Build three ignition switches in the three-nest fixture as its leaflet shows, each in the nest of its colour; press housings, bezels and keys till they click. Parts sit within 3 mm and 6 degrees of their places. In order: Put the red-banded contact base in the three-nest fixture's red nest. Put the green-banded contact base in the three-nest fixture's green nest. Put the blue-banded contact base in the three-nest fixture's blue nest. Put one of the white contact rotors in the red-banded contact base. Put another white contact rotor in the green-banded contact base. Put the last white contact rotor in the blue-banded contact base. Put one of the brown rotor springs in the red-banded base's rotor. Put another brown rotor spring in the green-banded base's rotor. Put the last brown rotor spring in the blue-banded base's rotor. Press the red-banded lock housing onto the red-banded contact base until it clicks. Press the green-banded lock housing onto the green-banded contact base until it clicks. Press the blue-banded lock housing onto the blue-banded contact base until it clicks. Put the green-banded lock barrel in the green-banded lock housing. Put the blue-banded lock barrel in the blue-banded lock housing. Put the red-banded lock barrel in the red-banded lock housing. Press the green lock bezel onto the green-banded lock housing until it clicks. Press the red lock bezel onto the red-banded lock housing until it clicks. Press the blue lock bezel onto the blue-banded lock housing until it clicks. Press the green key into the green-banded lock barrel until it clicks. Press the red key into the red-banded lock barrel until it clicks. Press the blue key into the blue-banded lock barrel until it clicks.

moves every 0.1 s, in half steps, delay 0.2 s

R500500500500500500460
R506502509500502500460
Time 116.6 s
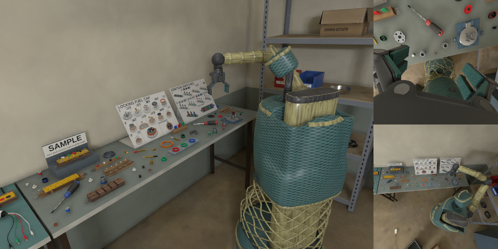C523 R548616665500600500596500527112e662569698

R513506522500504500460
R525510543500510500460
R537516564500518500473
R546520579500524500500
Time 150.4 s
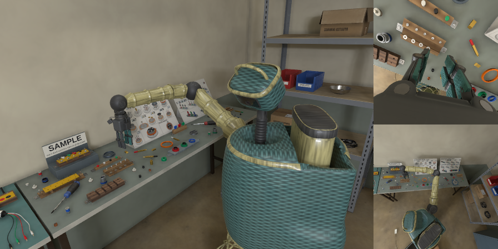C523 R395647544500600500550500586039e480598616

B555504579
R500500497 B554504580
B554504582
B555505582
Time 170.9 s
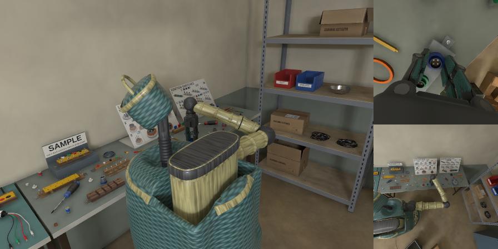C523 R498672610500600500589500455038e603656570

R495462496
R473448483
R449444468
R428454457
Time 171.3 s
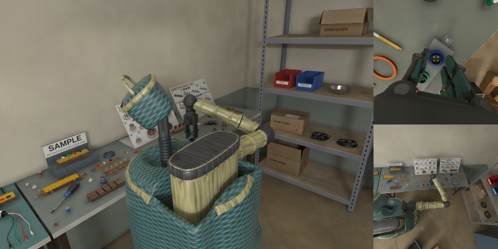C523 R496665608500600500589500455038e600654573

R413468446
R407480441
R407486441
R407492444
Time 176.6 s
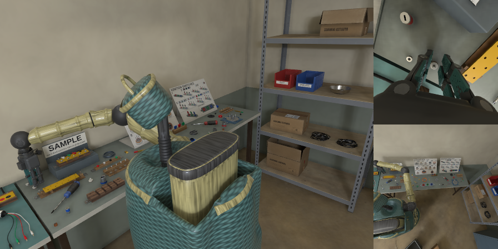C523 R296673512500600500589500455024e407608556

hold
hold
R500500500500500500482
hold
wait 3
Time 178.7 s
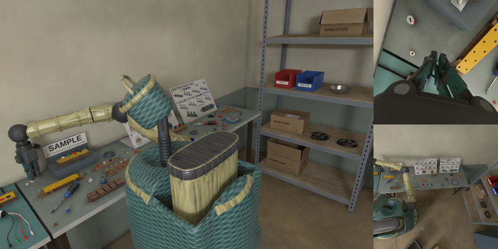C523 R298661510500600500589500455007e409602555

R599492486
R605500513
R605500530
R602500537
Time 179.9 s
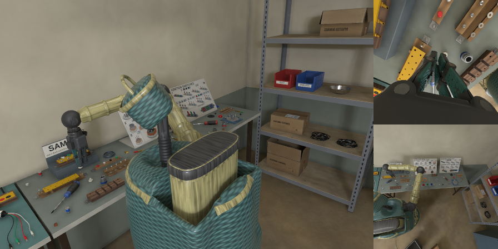C523 R361654524499600500589501455007e464591592

R596502556e604522537
R596500556e608522532
R597500554e610522526
R595500553e611524522
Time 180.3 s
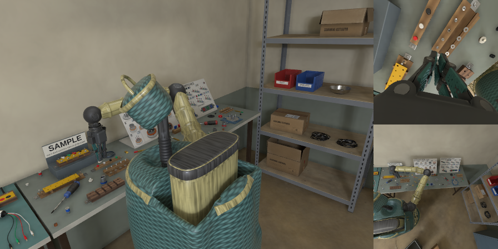C523 R382654536499600500589501455007e487595600

R597502554e616528518
R597500554e613532511
R597500554
R594500554
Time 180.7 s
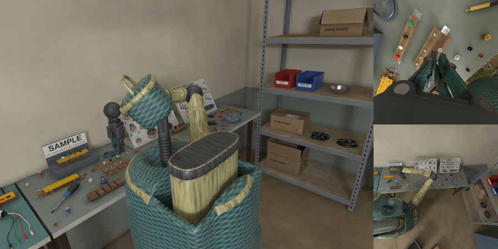C523 R404654548499600500589501455007e513601604

R594500554
R595500553
R595500553
R595502553e609558481
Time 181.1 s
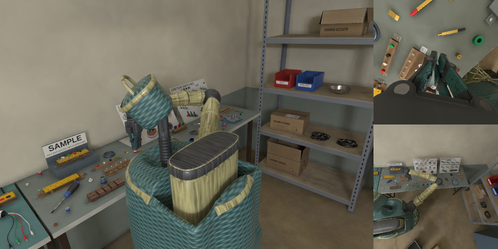C523 R425654560499600500589501455007e539610603

R595502553
R596504556
R596504556
R595510553
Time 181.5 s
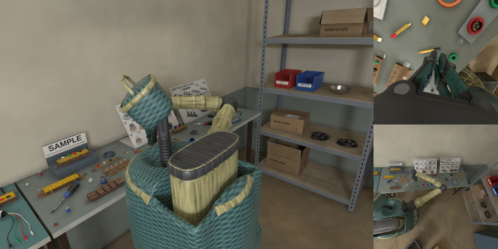C523 R443654570499600500589501455007e557620600

R592516550
R583524546
R569530538
R545532526
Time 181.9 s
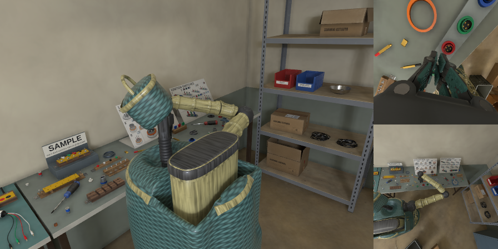C523 R466657583499600500589501455007e582637588

R524530515
R508524506
R502518501
R500510500
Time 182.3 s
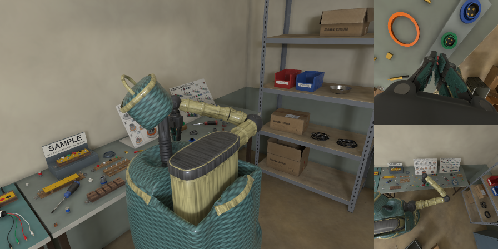C523 R475663588500600500589500455007e589643584

hold
hold
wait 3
R498500496
R498502493
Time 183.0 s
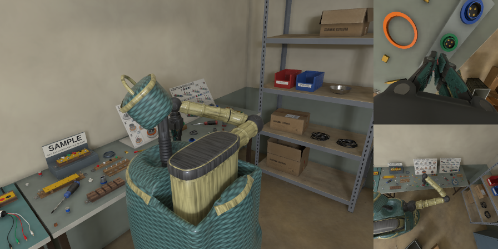C523 R475665588500600500589500455007e589643583

R496502492
R495504494
R495506494
R495506494
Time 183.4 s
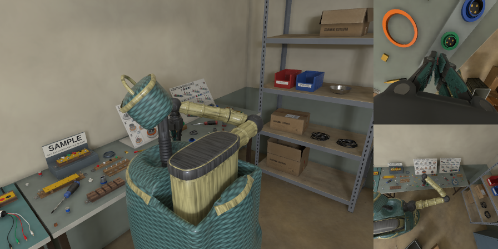C523 R474666587500600500589500455007e589643584

R498506496
R500508497
R500508497
R498508499
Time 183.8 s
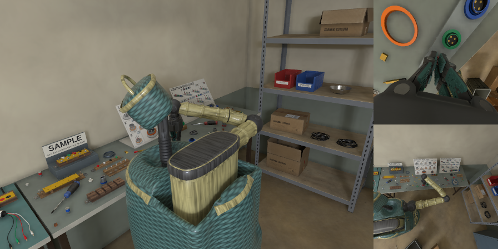C523 R474667586500600500589500455007e588643584

R500508500
R500508500
hold
hold
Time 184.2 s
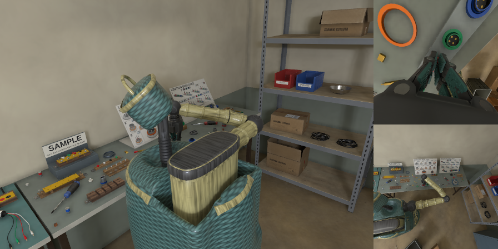C523 R474669586500600500589500455007e589644584

hold
R500500500500500500514
hold
hold
hold
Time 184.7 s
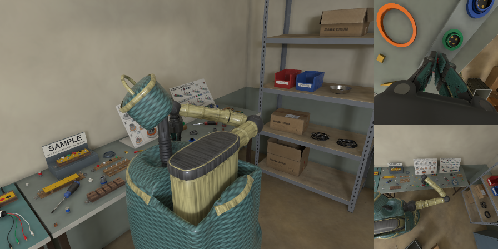C523 R474670586500600500589500455020e589644583

hold
hold
R498482499500500500504
R495464496
R479448487
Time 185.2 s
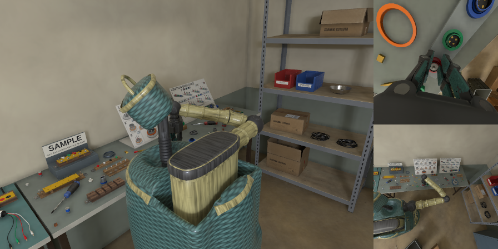C523 R474668586500600500589500455021e589643584

R461438476
R437442461
R422456450
R415470447e415438544
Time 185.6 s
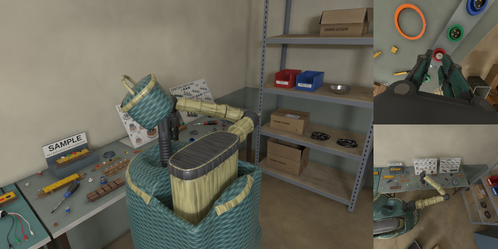C523 R468658583500600500589500455025e583638587

R410478446
R410486446
R412488445
R410492444
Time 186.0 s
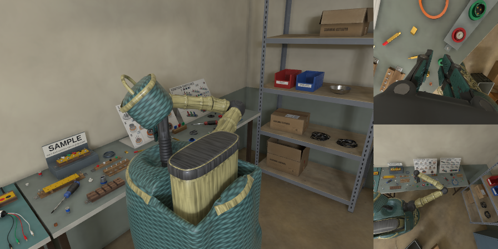C523 R447651570501600500589500455025e559620599

R409496445
R409498445e393456518
R409500445
R409502445
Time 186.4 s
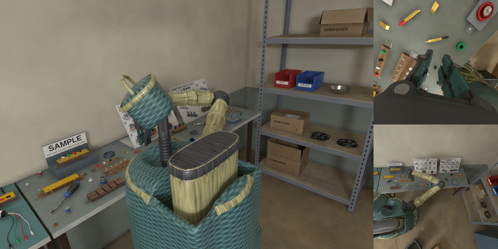C523 R427649558501600501589500455025e535607603

R410502444
R408502442
R409504445e390472491
R410506446e391480489
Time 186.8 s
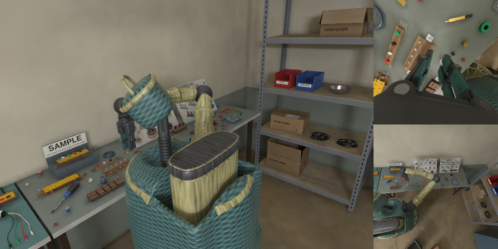C523 R407650545501600500589499455025e510597603

R409510445
R409512445
R410518446
R411526449
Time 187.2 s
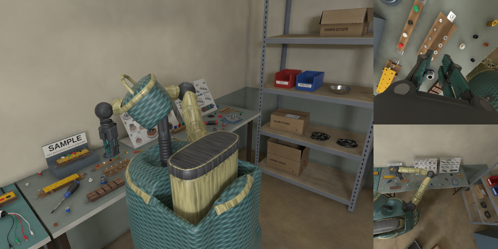C523 R387651533501600500589499455025e486592599

R415534450e402506475
R431544459
R450550470
R472544484
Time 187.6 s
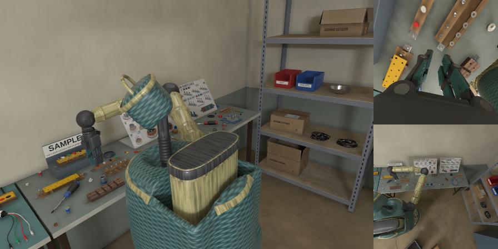C523 R369659522501600500589499455025e464592593

R486536492
R496526499
R500518500
R500508500
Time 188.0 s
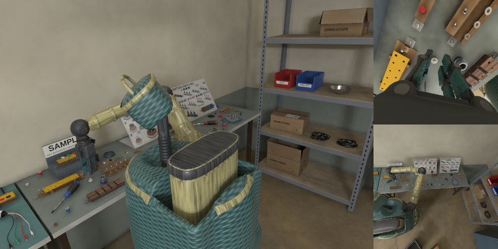C523 R365667520500600500589500455025e459595592

R500502500
hold
hold
R500510500
R500520500
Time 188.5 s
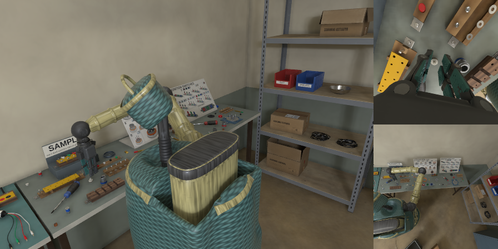C523 R365668520500600500589500455025e459596592

R502524501
R500522500
R500518500
R500514500
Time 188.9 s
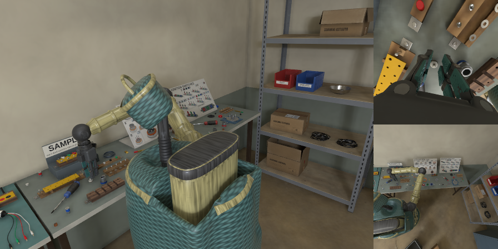C523 R365673520500600500589500455025e458598593

hold
hold
hold
R500500500500500500482
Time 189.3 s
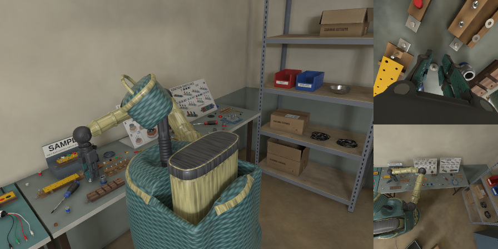C523 R365674520500600500589500455025e458598593

hold
hold
hold
R498500499500500500497
hold
